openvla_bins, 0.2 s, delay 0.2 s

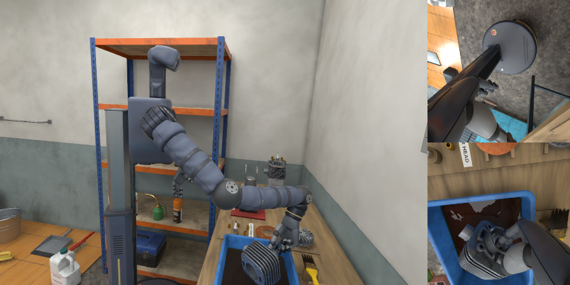R 197 375 730, -77 48 -43, 31 86 40, 0, tips 13 41 122, 20 54 124, 6 55 125, -10 43 56, -22 42 51. L -157 268 1183, 40 56 -72, 64 -74 -22, 96, tips 15 12 123, 21 -106 124, 4 -106 125, -13 -107 122, -28 -104 102. Base. Camera 602, 5 -98 -18

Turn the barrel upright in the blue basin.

131 130 131 128 128 128 0 128 128 128 128 128 128 128 128 128 128 128 128 128 128 128 128 128 128 128 128 128 255 128 128 128 128 128 128 128 128 128 128 128 128 128 128 128 128 128 128
